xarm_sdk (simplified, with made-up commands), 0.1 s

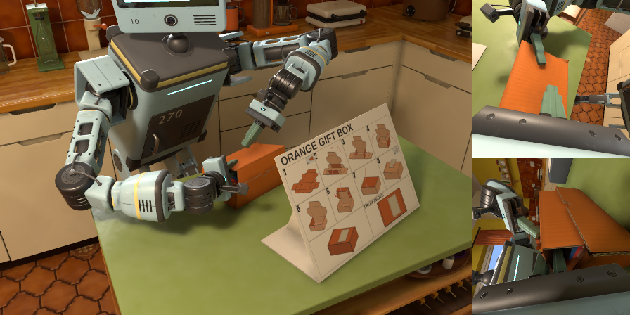R 463 -76 101, -42 89 -16, 32 -2 -95, 8. L 430 4 130, -7 -70 -71, -100 5 6, 0. Base. Camera 1282 -754 762, -66 55 -51, 65 76 -2
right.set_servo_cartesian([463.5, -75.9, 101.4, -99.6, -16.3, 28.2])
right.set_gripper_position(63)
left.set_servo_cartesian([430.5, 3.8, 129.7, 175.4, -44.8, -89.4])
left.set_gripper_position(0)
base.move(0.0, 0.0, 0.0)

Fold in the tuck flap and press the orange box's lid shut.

right.set_servo_cartesian([463.6, -76.3, 100.0, -99.4, -16.4, 28.1])
right.set_gripper_position(39)
left.set_servo_cartesian([430.2, 3.5, 114.2, 175.1, -44.8, -89.4])
left.set_gripper_position(2)
base.move(-0.2, -0.1, 0.0)
